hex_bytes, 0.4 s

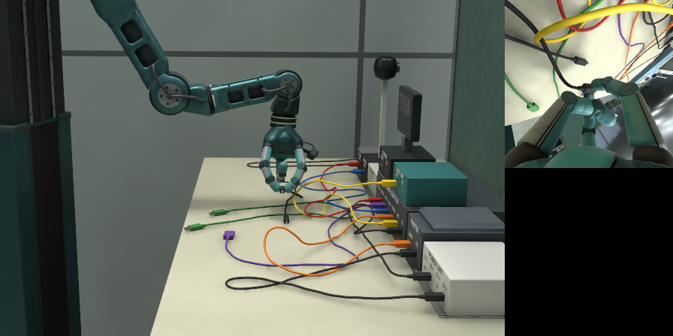R 68 409 1540, -2 74 -68, 8 -67 -74, 20, tips 0 29 104, 11 7 150, -11 7 150. Base. Camera 480, 0 23 97, 100 -1 0

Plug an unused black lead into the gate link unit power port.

82183E7DE76A9C45FBF6E800800800800800800800800800800800800
